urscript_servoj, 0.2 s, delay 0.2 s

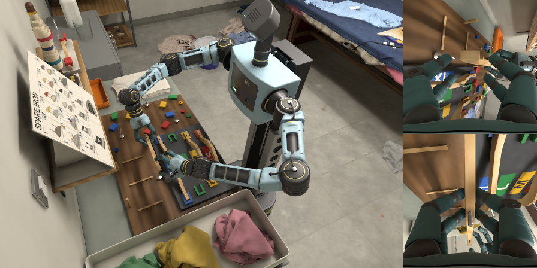R joints 74 24 -72 66 -83 83 42, 555 -55 155, -11 45 -89, -99 2 14, 7, tips 19 -11 130, 19 12 130, -19 12 130, -19 -12 130. L joints 85 64 -100 109 -68 21 -45, 541 118 187, 45 -72 -52, 12 -53 84, 55, tips 18 36 131, 19 -35 131, -19 -31 131, -19 32 131. Torso joints 729. Base. Camera 688 751 1091, -30 -59 -75, -90 43 2
servoj([1.2998, 0.4244, -1.2519, 1.1578, -1.4458, 1.4511, 0.7253]) # right
rq_move(239) # right
set_thumb([0.019, -0.011, 0.130]) # right
set_index([0.019, 0.012, 0.130]) # right
set_middle([-0.019, 0.012, 0.130]) # right
set_ring([-0.019, -0.012, 0.130]) # right
servoj([1.4763, 1.1159, -1.7514, 1.9029, -1.1871, 0.3675, -0.7799]) # left
rq_move(130) # left
set_thumb([0.018, 0.036, 0.131]) # left
set_index([0.019, -0.035, 0.131]) # left
set_middle([-0.019, -0.031, 0.131]) # left
set_ring([-0.019, 0.032, 0.131]) # left
set_torso([0.729])
set_base([0.000, 0.000, 0.0000])

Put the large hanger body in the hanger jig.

servoj([1.2998, 0.4251, -1.2515, 1.1590, -1.4455, 1.4512, 0.7259]) # right
rq_move(255) # right
set_thumb([0.019, 0.015, 0.115]) # right
set_index([0.019, -0.024, 0.103]) # right
set_middle([-0.019, -0.025, 0.104]) # right
set_ring([-0.019, 0.025, 0.104]) # right
servoj([1.4777, 1.1347, -1.7461, 1.9157, -1.1799, 0.3759, -0.7879]) # left
rq_move(131) # left
set_thumb([0.018, 0.035, 0.131]) # left
set_index([0.019, -0.036, 0.131]) # left
set_middle([-0.019, -0.035, 0.131]) # left
set_ring([-0.019, 0.035, 0.130]) # left
